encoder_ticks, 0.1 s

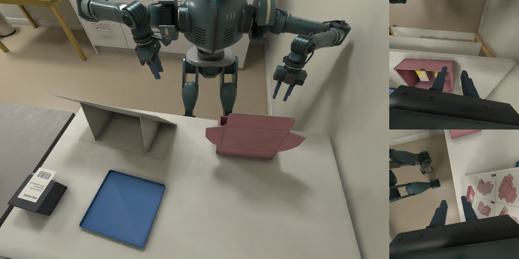R joints 130 61 -105 117 -60 90 -29, 371 -224 262, 4 17 -98, 100 -10 2, 34. L joints 70 78 -59 132 84 -87 36, 384 283 151, 30 -10 -95, 30 95 0, 34. Torso joints 331. Base. Camera 949 -57 738, -55 -3 -83, -3 100 -1
3527,2744,849,3376,1363,3072,1716,34,2844,2930,1380,3548,3005,1062,2452,34,331,0,0,2048

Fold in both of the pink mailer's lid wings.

3488,2651,854,3312,1354,3032,1732,34,2873,2872,1395,3423,3053,1023,2209,34,331,0,0,2048
